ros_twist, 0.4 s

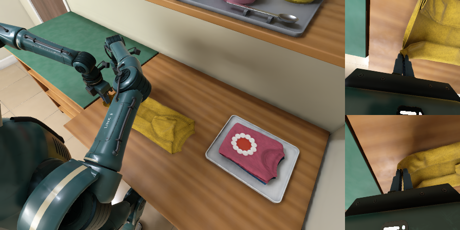R 557 49 884, 3 -4 -100, -17 -99 3, 6. L 422 79 884, 6 -3 -100, -17 -99 2, 4. Base. Camera 73 -424 1492, 53 26 -81, 43 -90 -1

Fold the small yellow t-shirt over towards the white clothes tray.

right_twist: {linear: {x: -0.018, y: -0.065, z: 0.083}, angular: {x: 0.09, y: 0.01, z: 0.04}}
right_gripper: {position: 0.008}
left_twist: {linear: {x: -0.019, y: -0.074, z: 0.086}, angular: {x: 0.06, y: -0.04, z: 0.04}}
left_gripper: {position: 0.001}
cmd_vel: {linear: {x: 0.000, y: 0.000}, angular: {z: 0.000}}
